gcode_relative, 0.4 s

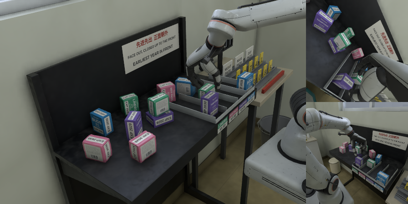R 409 118 139, -8 -35 -93, 99 9 -12, 61, tips 21 25 177, 34 108 178, 9 108 178, -14 57 93, -30 55 85. Base. Camera -262 942 651, 68 -55 -48, -66 -75 -8

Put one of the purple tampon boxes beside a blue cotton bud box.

G91 G1 X-1.0 Y1.8 Z-0.5 A-0.3 B-0.1 C0.2 S60.8
